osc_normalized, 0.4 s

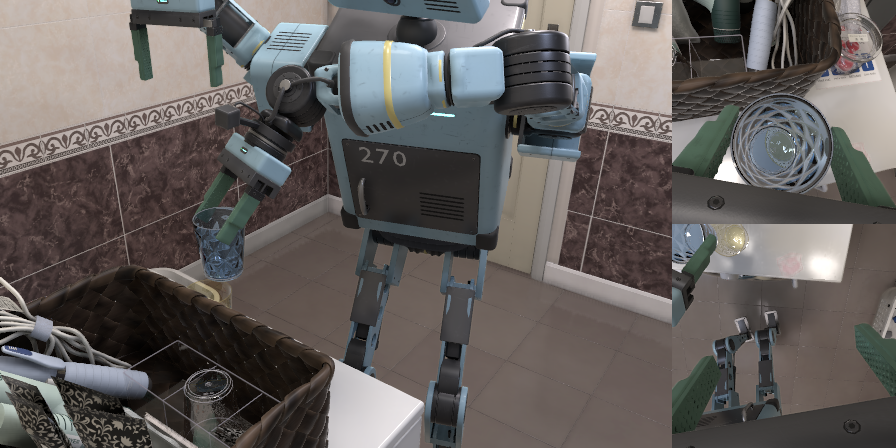R 407 -289 1231, 0 0 -100, 0 -100 0, 110. L 531 -175 1060, 49 -40 -77, -63 -77 0, 71. Camera 1215 246 1444, -85 -30 -44, -34 94 0

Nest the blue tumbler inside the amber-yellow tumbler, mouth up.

[-0.001, -0.001, 0.000, 0.000, 0.000, 0.000, -1.00, -0.014, -0.175, -0.128, -0.004, 0.002, -0.026, -0.25]
